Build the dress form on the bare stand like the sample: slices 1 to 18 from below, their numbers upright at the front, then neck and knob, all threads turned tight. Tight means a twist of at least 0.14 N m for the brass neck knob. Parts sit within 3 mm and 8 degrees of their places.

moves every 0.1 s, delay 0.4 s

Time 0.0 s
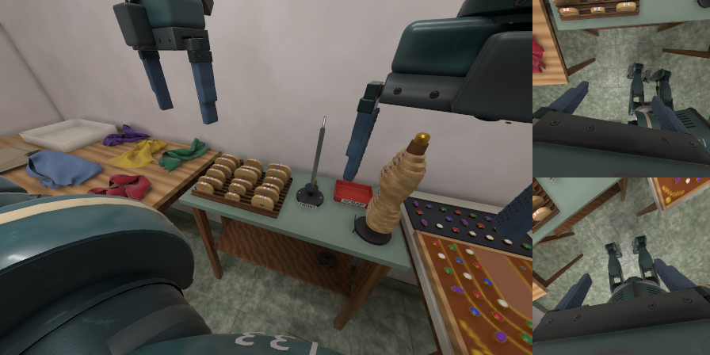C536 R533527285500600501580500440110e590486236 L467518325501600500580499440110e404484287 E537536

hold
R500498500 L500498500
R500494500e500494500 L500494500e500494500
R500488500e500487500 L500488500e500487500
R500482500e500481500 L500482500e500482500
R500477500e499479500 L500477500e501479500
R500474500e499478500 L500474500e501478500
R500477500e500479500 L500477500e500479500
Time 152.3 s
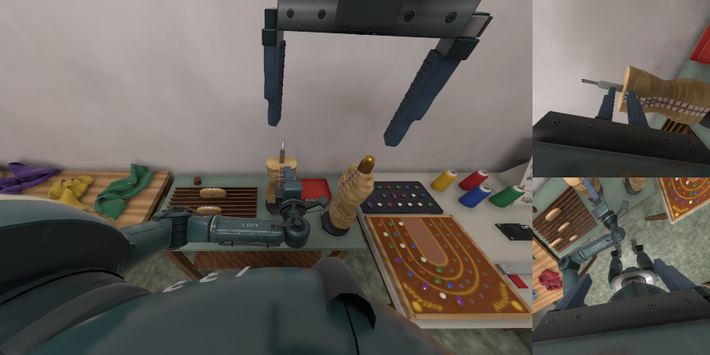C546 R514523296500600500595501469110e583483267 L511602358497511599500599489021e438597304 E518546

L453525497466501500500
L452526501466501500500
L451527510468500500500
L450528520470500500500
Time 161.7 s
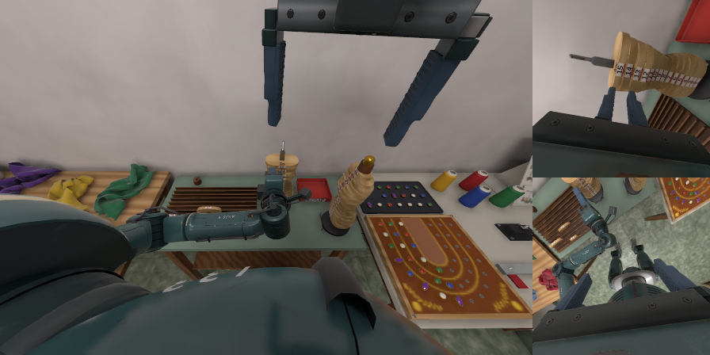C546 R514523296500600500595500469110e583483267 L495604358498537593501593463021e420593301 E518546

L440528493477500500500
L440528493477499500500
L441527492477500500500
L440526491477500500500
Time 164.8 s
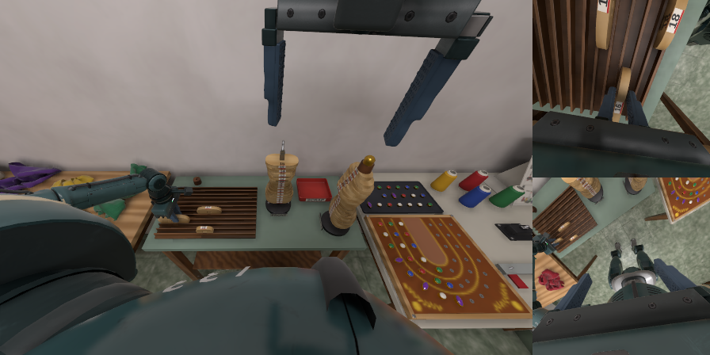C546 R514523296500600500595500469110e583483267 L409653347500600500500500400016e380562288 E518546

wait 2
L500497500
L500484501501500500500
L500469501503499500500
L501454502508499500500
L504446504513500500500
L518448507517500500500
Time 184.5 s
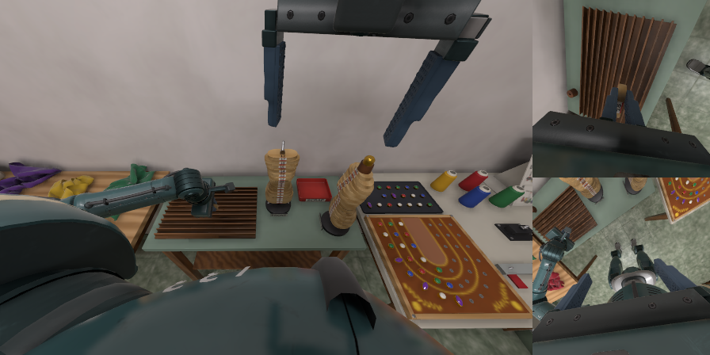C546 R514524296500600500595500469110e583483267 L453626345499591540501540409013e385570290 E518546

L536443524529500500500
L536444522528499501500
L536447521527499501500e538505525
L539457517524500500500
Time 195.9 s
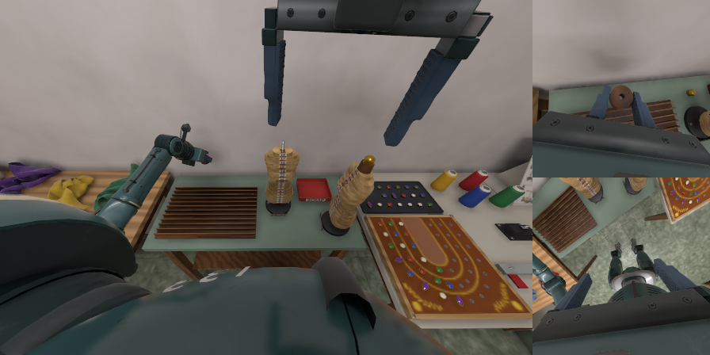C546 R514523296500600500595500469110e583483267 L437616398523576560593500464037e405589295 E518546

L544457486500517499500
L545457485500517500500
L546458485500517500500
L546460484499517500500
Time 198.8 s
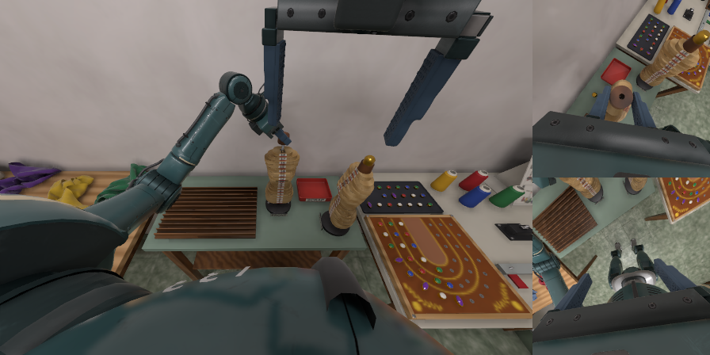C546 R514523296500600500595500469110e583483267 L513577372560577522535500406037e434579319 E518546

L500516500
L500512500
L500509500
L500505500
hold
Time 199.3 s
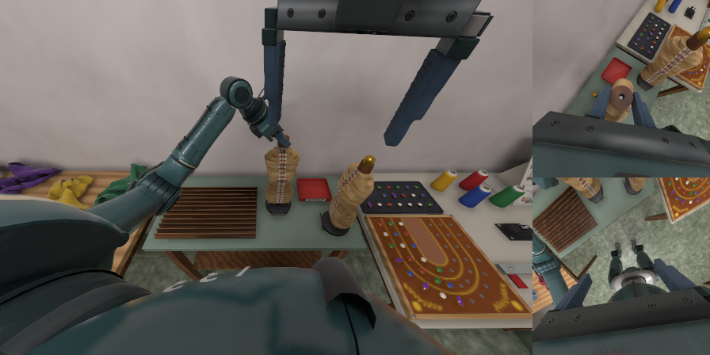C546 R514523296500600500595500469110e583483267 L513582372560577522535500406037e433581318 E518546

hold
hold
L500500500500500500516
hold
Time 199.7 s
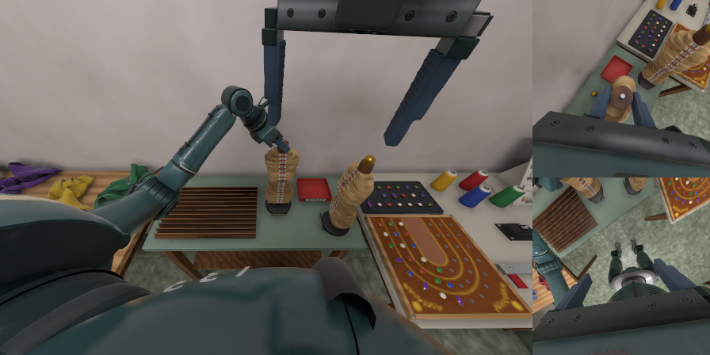C546 R514523296500600500595500469110e583483267 L513585372560577522535500406037e433582317 E518546

hold
hold
hold
hold
L498492499
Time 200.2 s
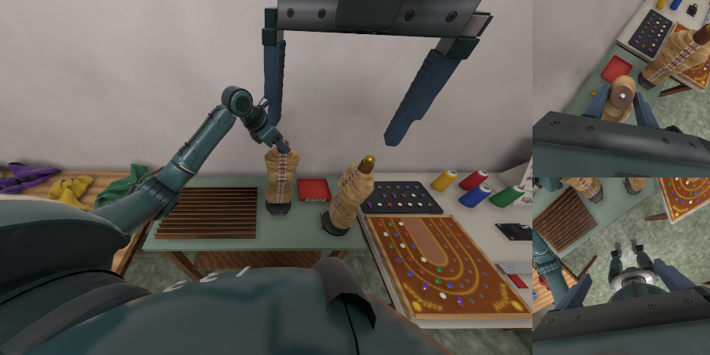C546 R514523296500600500595500469110e583483267 L513585372560577522535500406049e433582317 E518546

L495479498
L489467496
L482460493
L470464487
L456478479
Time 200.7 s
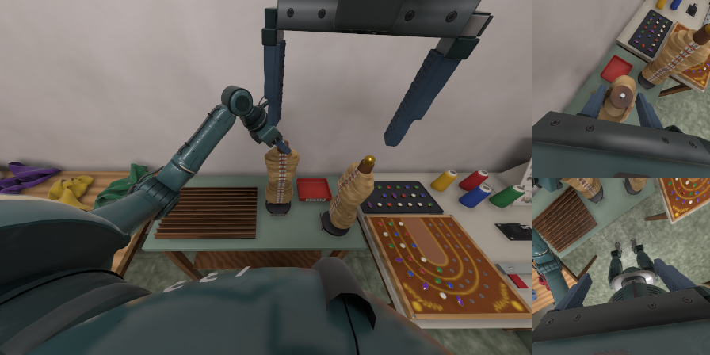C546 R514523296500600500595500469110e583483267 L512584372560577522535500406053e433582317 E518546

L448490473
L446493473e450499478
L451494475499500500500e451495476
L460496479
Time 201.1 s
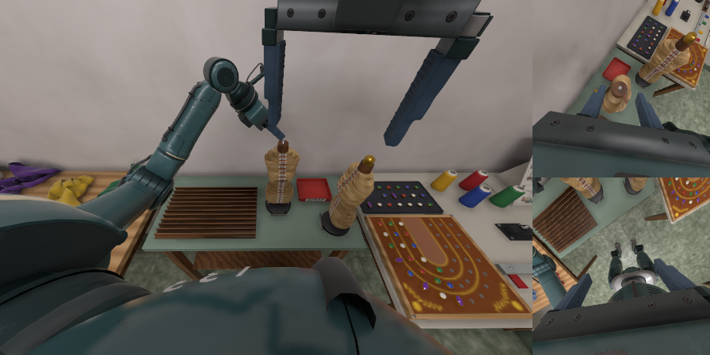C546 R514523296500600500595501469110e583483267 L501567367560577523535500406053e424576318 E518546

L472498485
L484499492
L493500497
L498500499
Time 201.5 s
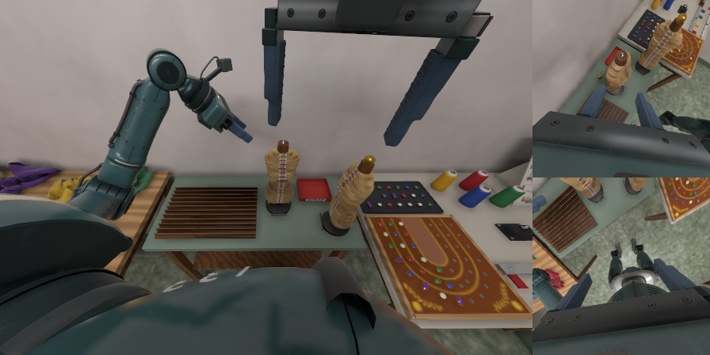C546 R514523296500600500595500469110e583483267 L480564356560576523535500406053e405575309 E518546

hold
L500500500
hold
B500499502
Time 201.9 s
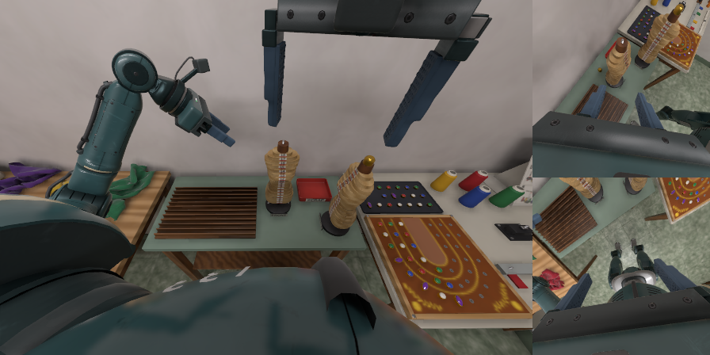C546 R514524296500600500595500469110e583483267 L473563353560577522535500406053e401575306 E518546

B501498508
B502496517
B503494526
B504492534
B506491541
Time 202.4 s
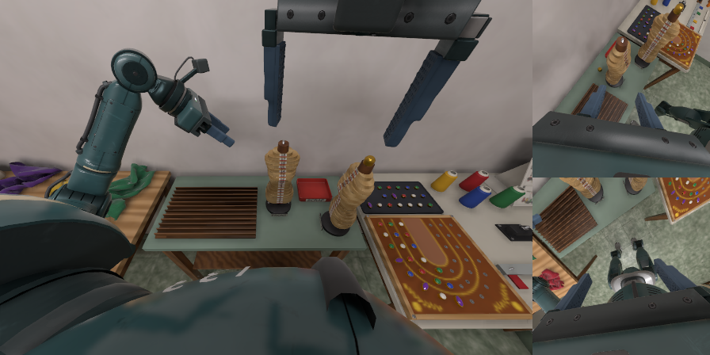C546 R514524296500600500595500469110e583483267 L473563353560577522535500406053e401575306 E518546

B507489549
B508488556
B508487562
B509486567
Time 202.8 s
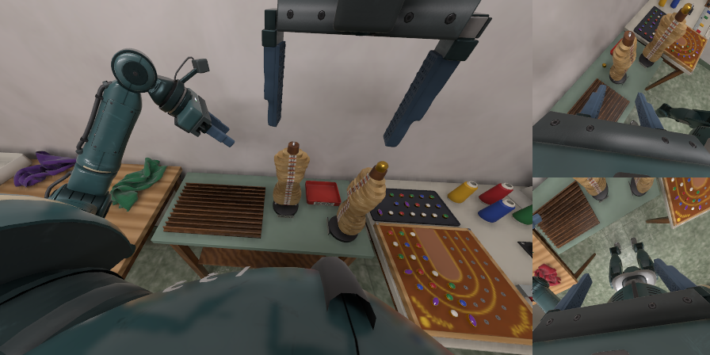C546 R514524296500600500595500469110e583483266 L473563353560577522535500406053e402575308 E518546

B510484572
B511483575
B511483577
B511483579
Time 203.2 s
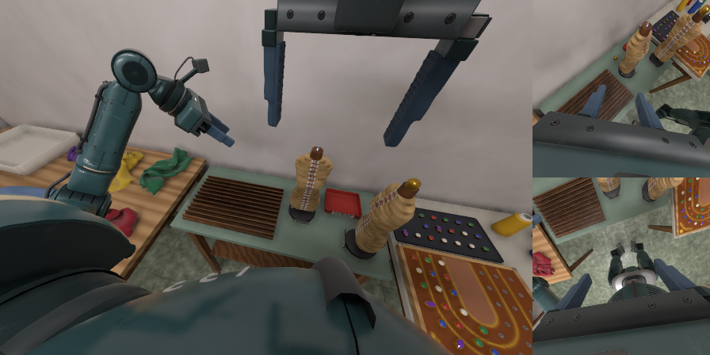C546 R514524296500600500595500469110e583483265 L473563353560577522535500406053e402575308 E518546

B511483580
B511483581
B511483580
B511483577
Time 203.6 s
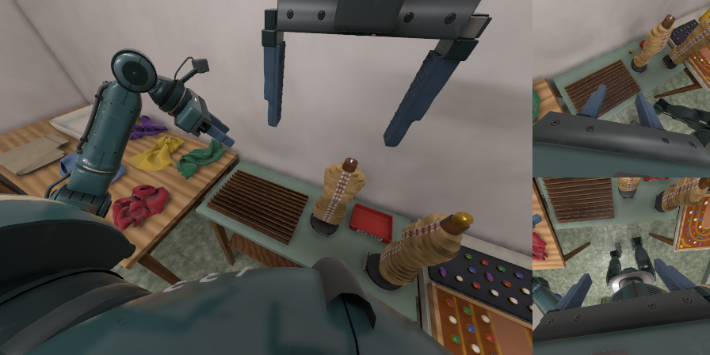C546 R514524296500600500595500469110e583483267 L473563353560577522535500406053e401575306 E518546

B511484574
B510485569
B509486564
B508487559
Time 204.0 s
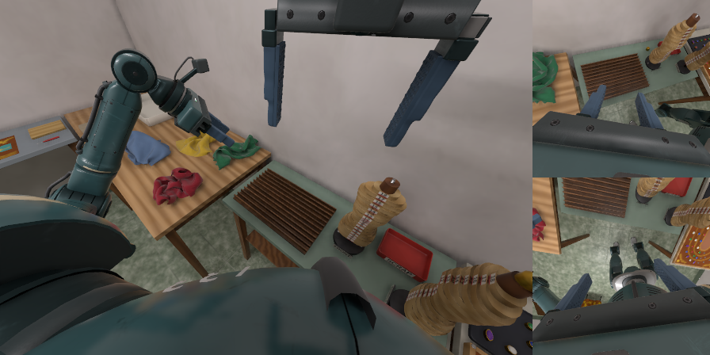C546 R514524296500600500595500469110e583483265 L473563353560577522535500406053e402575309 E518546

B507488553
B506490546
B505492538
B504494530
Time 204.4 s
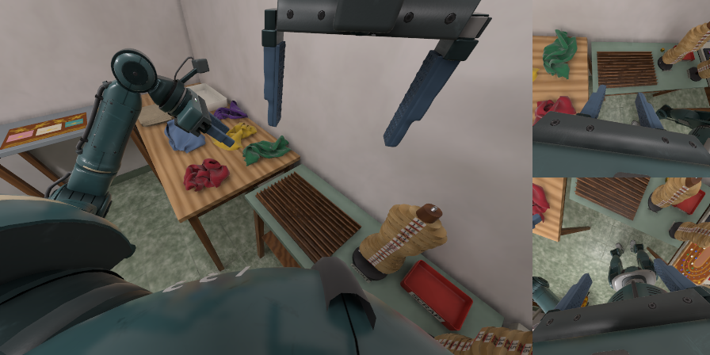C546 R514524296500600500595500469110e583483265 L473563353560577522535500406053e402575308 E518546

B503495521
B502497513
hold
hold
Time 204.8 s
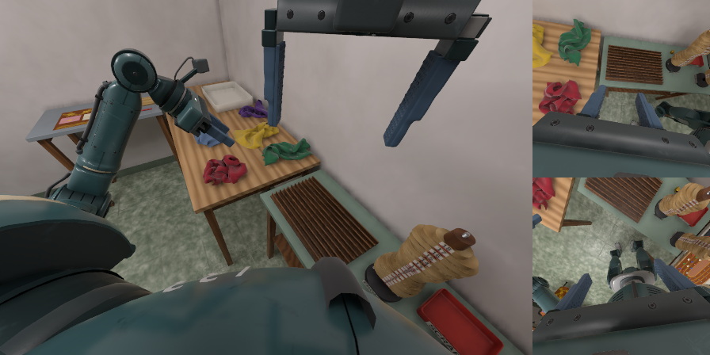C546 R514524296500600500595500469110e583483267 L473563353560577522535500406053e401575306 E518546

B500500500
E490500
E467501
E435501
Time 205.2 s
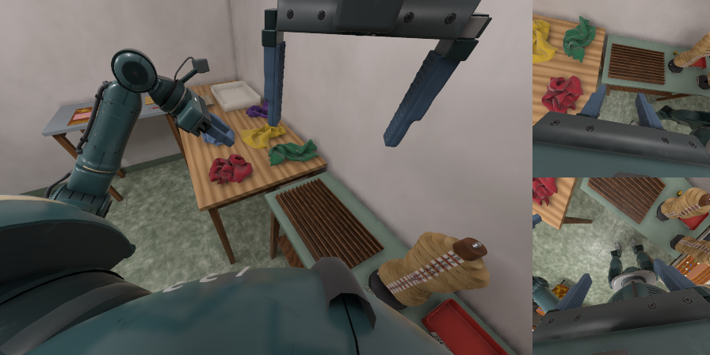C546 R514524296500600500595500469110e583483267 L473563353560577522535500406053e401575306 E518546

E403502
E378503
E364503
E364503
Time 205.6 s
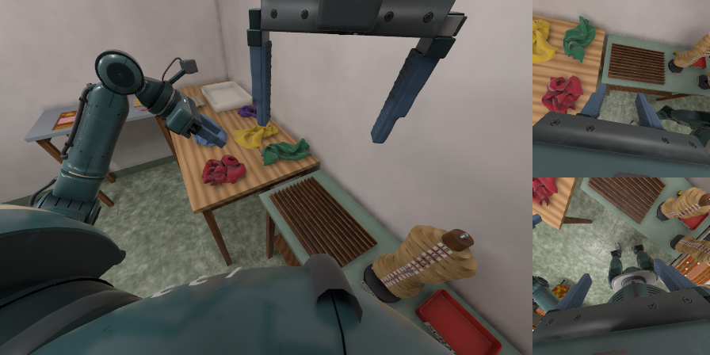C546 R507524297500600500598500480110e579483277 L459563349557577529546500411053e393575294 E512546

E378503
E405502
E440501
hold
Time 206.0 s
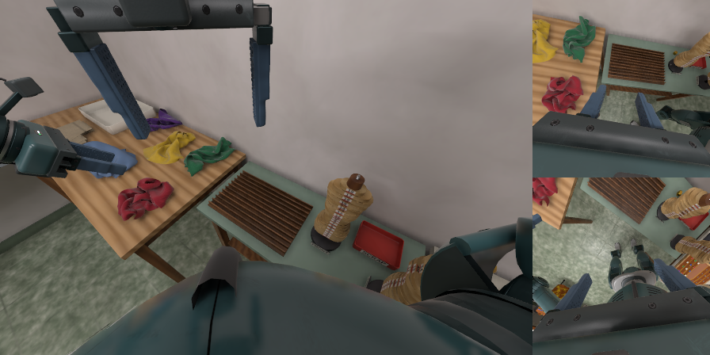C547 R476523294499600500596500528110e549482310 L410563318537577552582500443053e376575238 E484547

hold
hold
hold
hold
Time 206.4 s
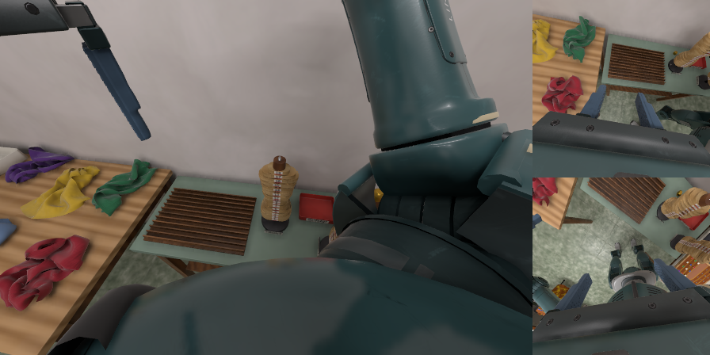C547 R454523281499600500578500563110e515482323 L384563277514577563598500479053e384575191 E461547

hold
R506505511500506500460
R513511524500512500460
R519517537500517500460
R523520544500522500460e537512522
R525522548500524500460e542513520
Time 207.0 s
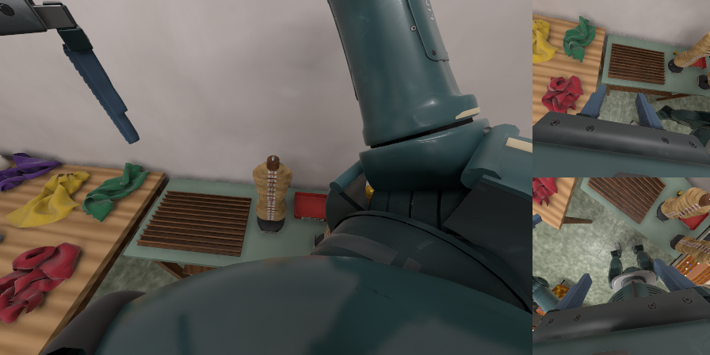C547 R453523280499600500577500564110e514483325 L383563275512577563598500481053e385575189 E460547

R526523550500525500463e543517519
R527524551500525499500e542520516
R527523551500525499500e540521513
R527523551500525500500e539522510
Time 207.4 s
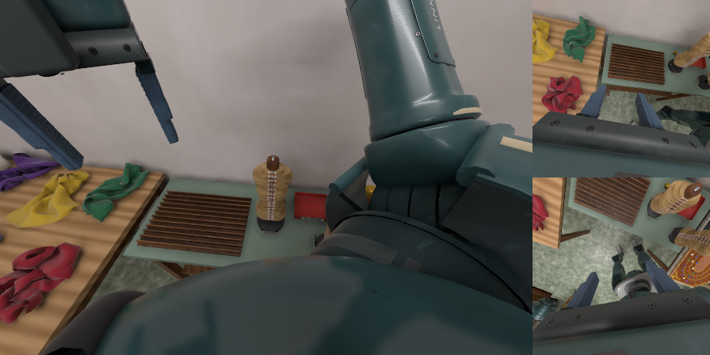C547 R460530294499600500590501543079e525487332 L383563274512577563598500481053e385575188 E460547

R527524551501524500500e537522507
R527524551501523499500
R526523552500522499500
R526523552500522500500
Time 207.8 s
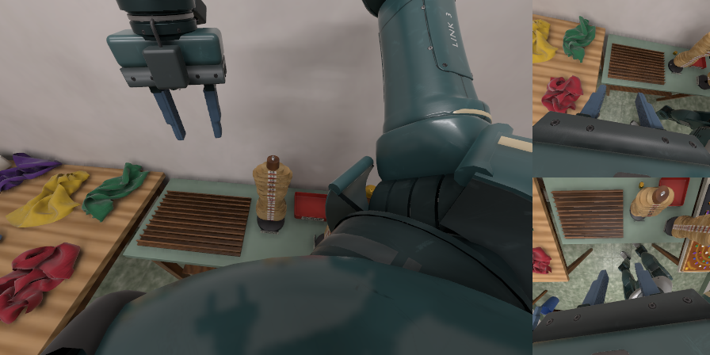C547 R473542320499600499600501501042e548498341 L383563274512577563598500481053e385575188 E460547

R527524552501522500500e524519499
R526524552501521500500e520515498
R525524551501520500500
R524530547500519499500
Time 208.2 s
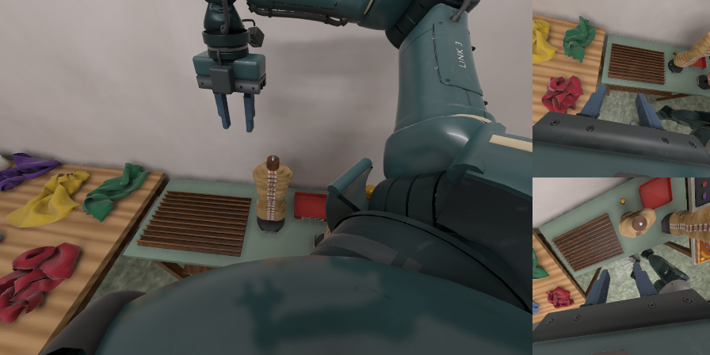C547 R485552343500600499594500466042e562508342 L383563274512577563598500481053e385575189 E460547

R520538540500516500500
R513549525501510500500
R506558511501505500500
R502562503e497513504
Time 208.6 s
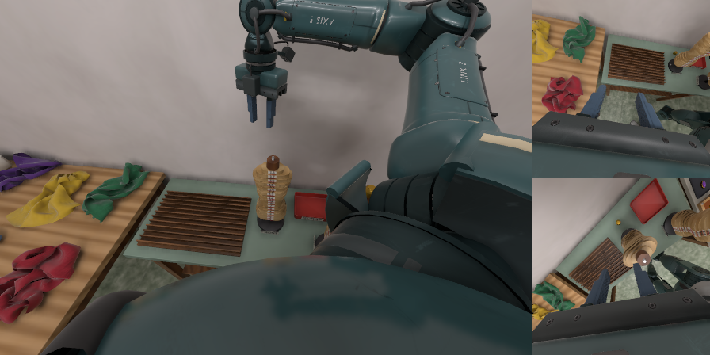C547 R496562363500600500581500441042e568514342 L383563275512577563598500481053e385575189 E460547

R501563500e494513505
R500562499
R501561500e492523506
R501561500
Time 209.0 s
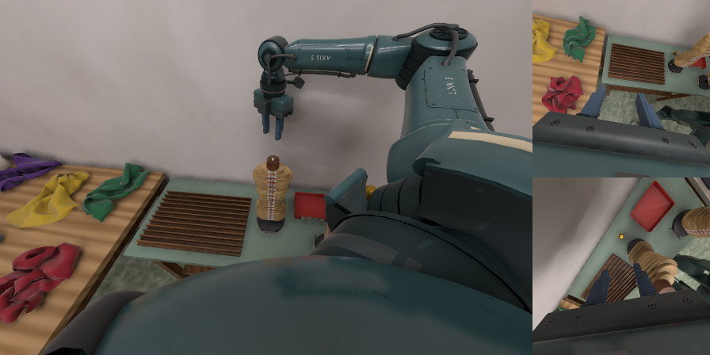C547 R503587375500600499569499428042e570523343 L383563274512577563598500481053e385575189 E460547

R502559500
R503554499
R504549499
R505541500
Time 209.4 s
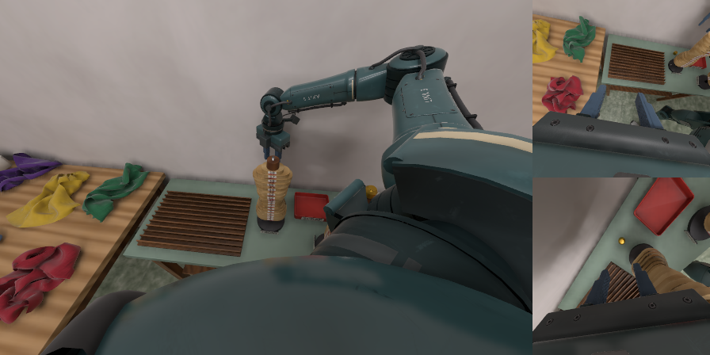C547 R503614375500600500570500428042e566532346 L383563274512577563598500481053e385575189 E460547

R505533500
R503521499
R502511499
R501504500
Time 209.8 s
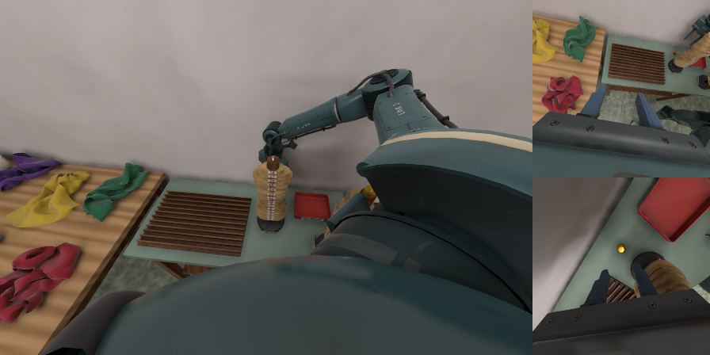C547 R505638375500600500570500428042e560541348 L383563274512577563598500481053e385575189 E460547

hold
hold
hold
hold
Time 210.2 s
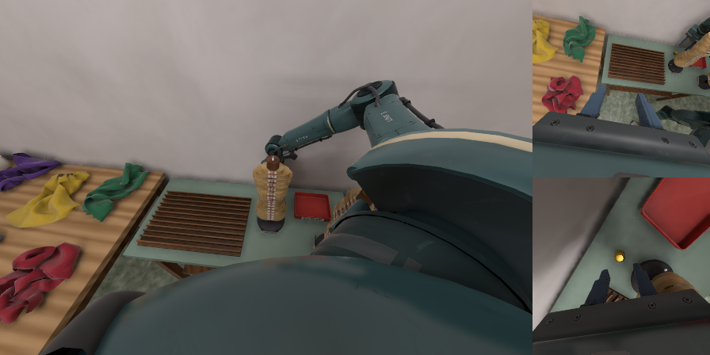C547 R506646374500600500570500428042e559544348 L383563274512577563598500481053e385575189 E460547

R500510502
R500519503
R500524503
R500525503
R500525501e485512501
R500523500e487511500
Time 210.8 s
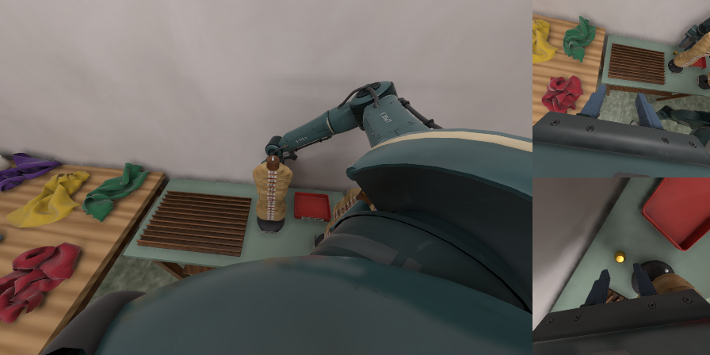C547 R506648375500600500570500428042e558545348 L383563275512577563598500481053e385575189 E460547

R500517500
R501513500
hold
hold
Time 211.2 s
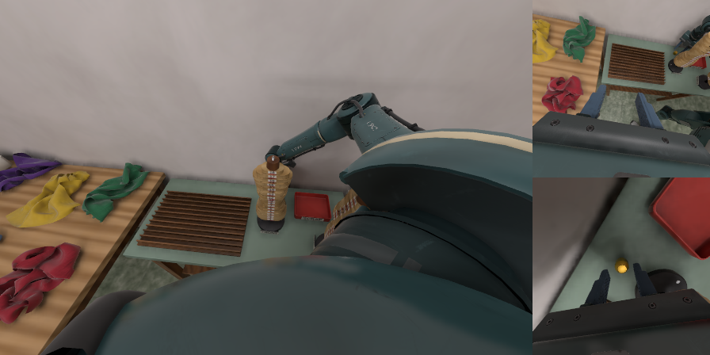C547 R506659376500600500570500429042e552550349 L383563274512577563598500481053e385575189 E460547

hold
R500500500
R500500500500500500481
hold
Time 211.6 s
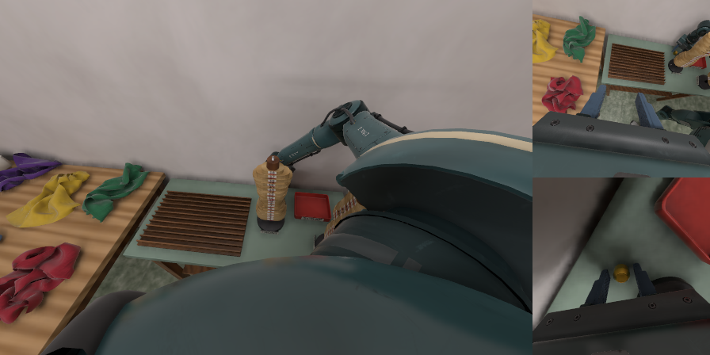C547 R506665376500600500570500429042e549554348 L383563274512577563598500481053e385575188 E460547

hold
hold
hold
hold
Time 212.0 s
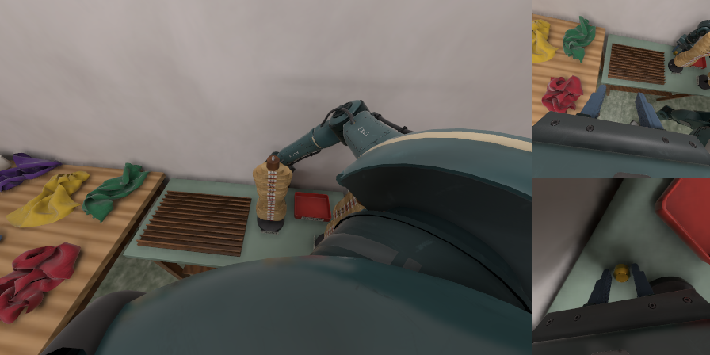C547 R506665376500600500570500429032e549554348 L383563274512577563598500481053e385575189 E460547

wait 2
R500497500
R498484500
R497467501
R495451501
R494442500
R493437500500496500500
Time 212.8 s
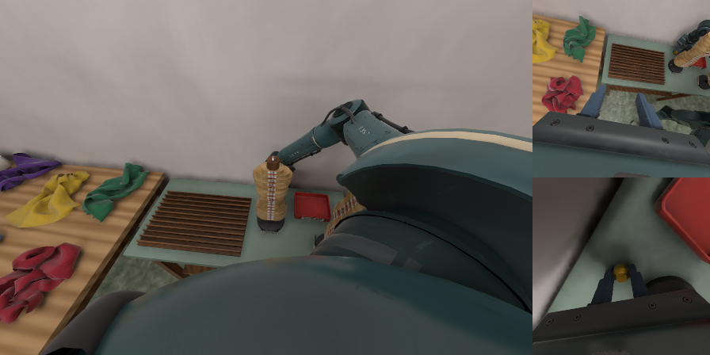C547 R506662376500600500570500429028e551552348 L383563274512577563598500481053e385575188 E460547

R494435500500491500500e518472497
R496441500499481499500e515476495
R498447500499472500500e513480495
R499446500500464500500
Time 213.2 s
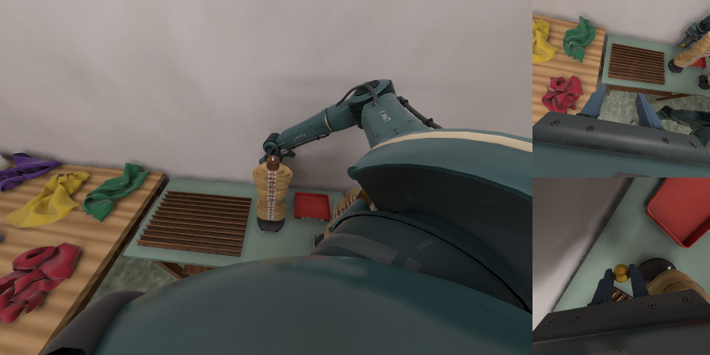C547 R503637376500600501572501430028e560540348 L383563275512577563598500481053e385575188 E460547

R500442500500459500500
R500438500500456500500
R500436501500455500500
R499436500499455499500
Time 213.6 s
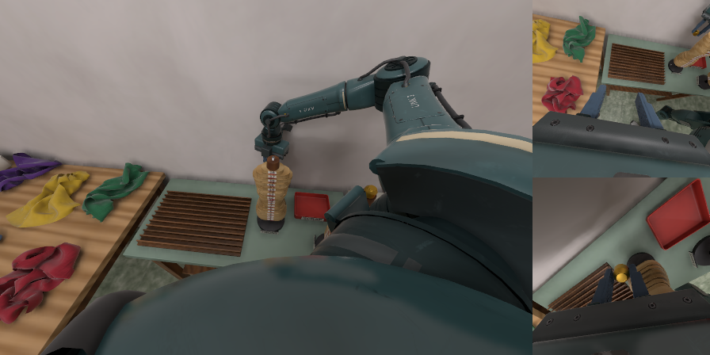C547 R502615376500600500590500456028e565532347 L383563274512577563598500481053e385575188 E460547

R499438498500456499500e500482497
R498448488500457500500e502484496
R498462474500458500500e504490496
R497482459500462500500
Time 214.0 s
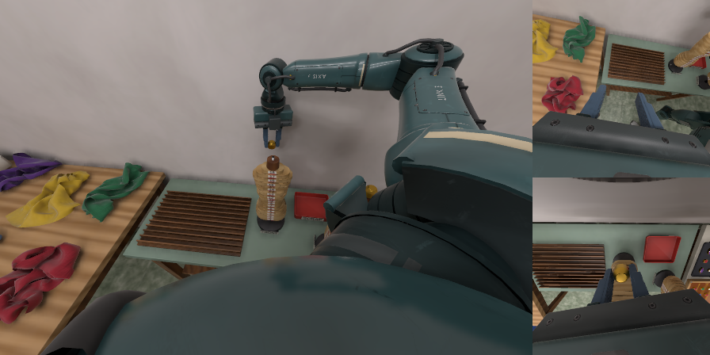C547 R502584376500600500596500530028e570524344 L383563275512577563598500481053e385575189 E460547

R496499450499468500500
R496507456499475500500
R497508467499482500500
R498508481499490500500
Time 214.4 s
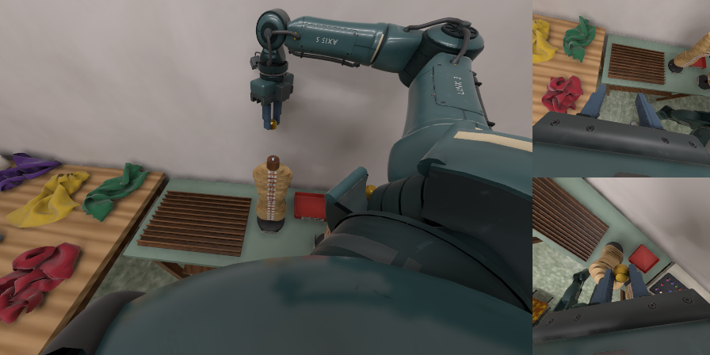C547 R501567365500600501560499580028e573520342 L383563275512577563598500481053e385575188 E460547

R499508493500496500500
R500505498
hold
R500500500
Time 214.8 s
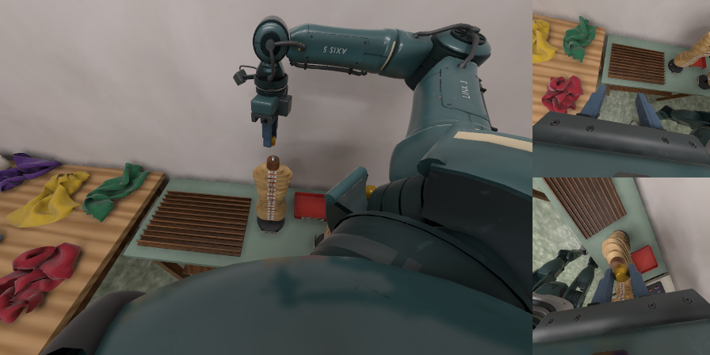C547 R500570350500600500535500594028e575522341 L383563275512577563598500481053e385575189 E460547

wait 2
R503504497
R506509494
R505511494
R503511496
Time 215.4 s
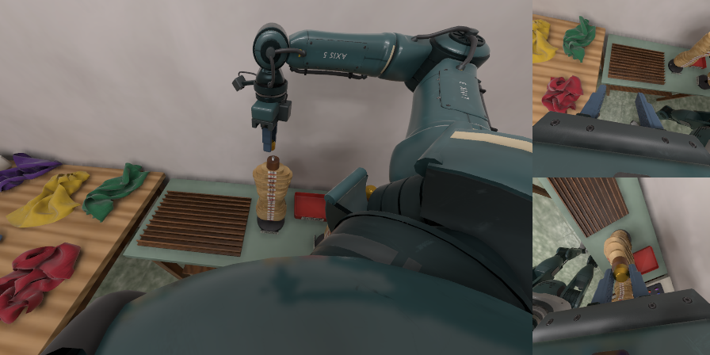C547 R500571350500600500534500594028e575522341 L383563274512577563598500481053e385575188 E460547

R501508498
R501505499
R500505500
R500504500
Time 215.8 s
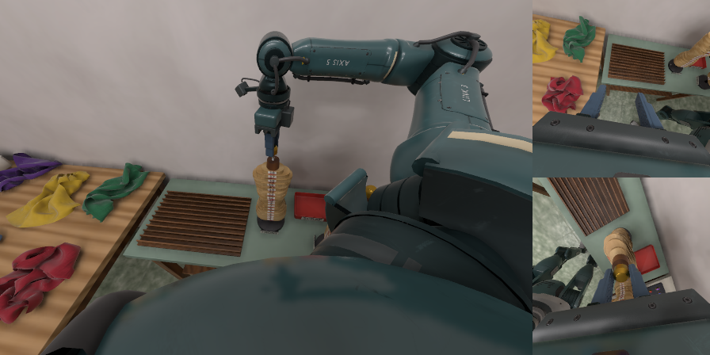C547 R502575348500600500534500594028e577524340 L383563274512577563598500481053e385575188 E460547

R500502500
hold
hold
R500500500500524500500e501496499
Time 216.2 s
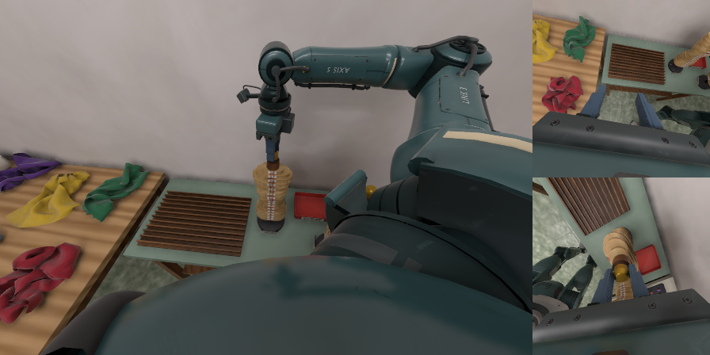C547 R502578347500600500534500594028e577525340 L383563274512577563598500481053e385575189 E460547

R500500500500549500500
R500500500500557500500
R500500500500557500500
R500500500500558500500e501497499
R500500500500558500500
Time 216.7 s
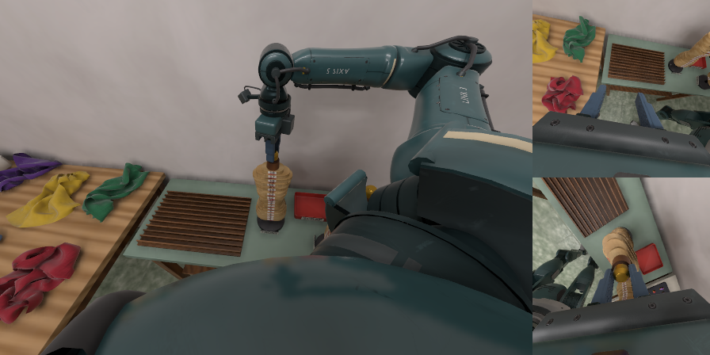C547 R502578347500600500557500582028e577524340 L383563274512577563598500481053e385575188 E460547

R500500500500558499500
R500500500500558499500
R499500500500558500500e499499500
R499500500500558500500
